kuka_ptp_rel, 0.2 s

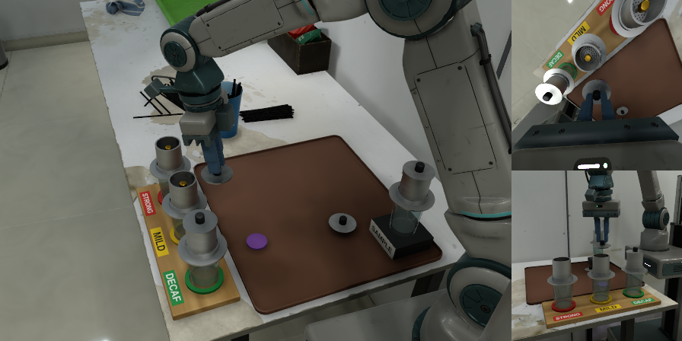R joints -30 26 11 96 -8 67 -15, 449 289 205, -8 -13 -99, 85 -52 0, 14. Torso joints 449. Camera -229 427 743, 74 -23 -63, -29 -96 2

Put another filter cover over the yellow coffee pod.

PTP_REL {A1 -2.60, A2 4.32, A3 -0.22, A4 -9.66, A5 -0.02, A6 5.43, A7 1.41}
GRIP(12.1)
